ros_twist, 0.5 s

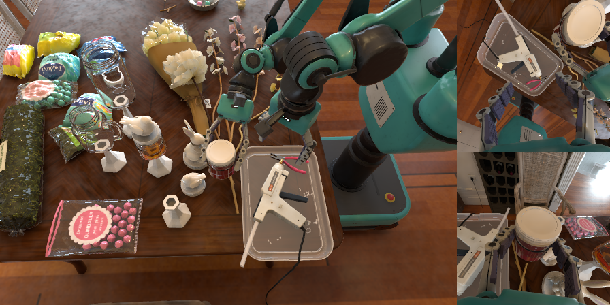R 636 276 150, 29 83 -48, 94 -34 -1, 72. L 496 288 226, 0 -1 -100, 76 -65 1, 90. Camera 633 635 789, -2 -51 -86, -100 3 1

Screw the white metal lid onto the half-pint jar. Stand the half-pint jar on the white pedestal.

right_twist: {linear: {x: 0.196, y: 0.132, z: 0.019}, angular: {x: 0.01, y: 0.00, z: -0.41}}
right_gripper: {position: 0.062}
left_twist: {linear: {x: -0.038, y: 0.255, z: 0.087}, angular: {x: -0.01, y: 0.00, z: 0.67}}
left_gripper: {position: 0.090}
